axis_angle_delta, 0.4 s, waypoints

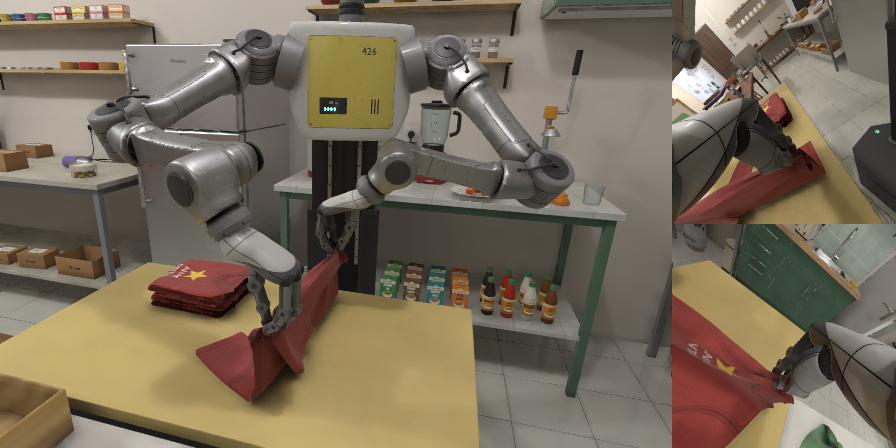R 646 -148 138, -2 -5 -100, 31 95 -5, 0, tips 17 39 135, 25 55 136, 5 56 136, -11 52 132. L 336 -45 139, -4 -11 -99, 31 94 -11, 0, tips 16 -39 135, 26 -53 135, 9 -54 137, -11 -51 132. Base. Camera 1211 -83 472, -95 4 -31, 4 100 2

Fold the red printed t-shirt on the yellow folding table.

right position: 0.2 0.7 -1.2; rotation: -0.95 0.32 0.01 2.6; gripper: 0.0; thumb: 0.5 3.6 -1.6; index: -0.6 -2.0 -1.0; middle: 0.1 -1.1 -0.6; ring: 0.0 0.0 0.0
left position: 0.3 0.7 -1.3; rotation: -0.96 0.29 0.00 5.6; thumb: 0.5 -3.7 -1.7; index: -0.7 2.0 -0.9; middle: -0.3 1.1 -0.7; ring: 0.0 0.0 0.0
